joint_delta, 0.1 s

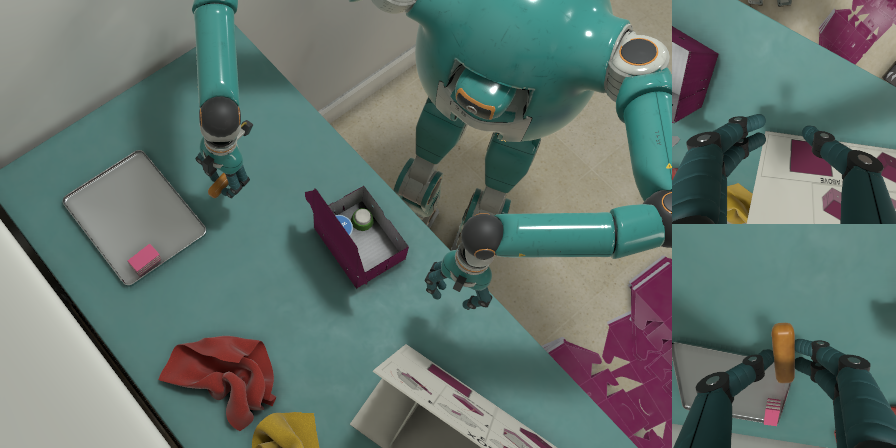R joints 86 91 -73 101 93 -78 -48, 486 -415 96, 5 -5 -100, 19 98 -4, 19, tips 0 -18 145, 12 18 146, -12 18 146. L joints 110 52 -83 96 94 -81 -27, 527 95 133, 9 -1 -100, 7 100 0, 40, tips 0 29 145, 12 -28 147, -12 -28 146. Torso joints 436. Base. Camera 1135 68 1624, -39 -14 -91, -42 91 4

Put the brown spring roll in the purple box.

R506526508618490473685486t500506498i500495498m500495498 Lt500500500i500500500m500500500 B500500500
